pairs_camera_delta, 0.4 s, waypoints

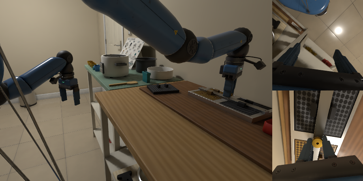R 392 11 689, -1 95 32, -70 23 -68, 28. L -349 53 863, 0 95 32, -85 -17 49, 94. Base. Camera 1150, 1 -95 -32

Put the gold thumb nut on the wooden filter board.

R: position x=+1 y=-3 z=-2 rotation rx=+0.4 ry=-36.2 rz=-12.5 grip=-10 | L: position x=+0 y=+0 z=+0 | base forward=+0 left=+0 turn_left=+0.0
